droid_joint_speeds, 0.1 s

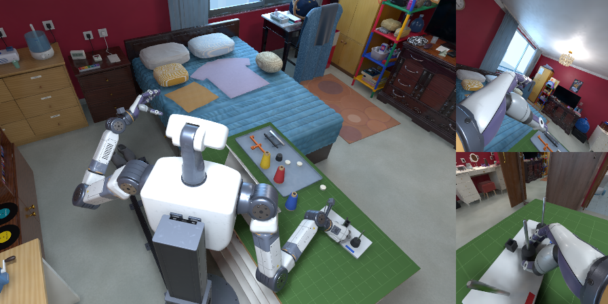R joints -19 12 35 107 -22 -66 110, 320 -623 37, 53 -30 -79, -48 -88 2, 35, tips 16 19 125, 24 68 126, 6 69 126, -10 42 56, -22 41 51. L joints -1 49 24 120 92 -33 37, 523 319 464, 47 -87 -16, -83 -37 -42, 96, tips 15 12 123, 21 -106 124, 4 -106 125, -13 -107 122, -28 -104 102. Torso joints 837. Base. Camera -508 -208 1276, 69 13 -71, 21 -98 3

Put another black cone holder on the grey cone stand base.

[-0.01, 0.00, 0.01, 0.04, 0.01, -0.03, -0.02, 0.48, -0.007, -0.060, -0.009, 0.001, 0.096, -0.006, 0.000, 0.087, -0.008, 0.004, -0.005, 0.025, -0.004, -0.010, 0.020, -0.01, 0.00, 0.01, 0.00, 0.01, 0.00, -0.01, 0.00, 0.000, 0.000, 0.000, 0.000, 0.000, 0.000, 0.000, 0.000, 0.000, 0.000, 0.000, 0.000, 0.000, 0.000, 0.000, 0.000, 0.000, 0.000, 0.00]
